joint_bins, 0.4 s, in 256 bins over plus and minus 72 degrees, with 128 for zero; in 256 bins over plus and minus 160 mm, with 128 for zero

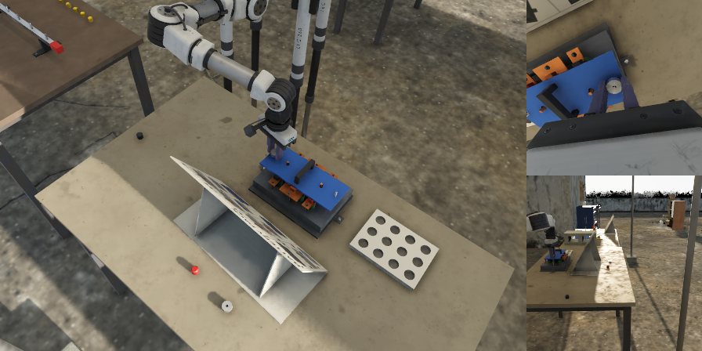R joints 18 104 -96 107 -78 81 112, 633 282 915, 0 0 -100, -41 -91 0, 24. Torso joints 627. Base. Camera 1342 541 1839, -54 -22 -81, -42 91 3

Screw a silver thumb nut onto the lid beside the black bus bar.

127 133 124 128 132 123 197 0 128 128 128 128
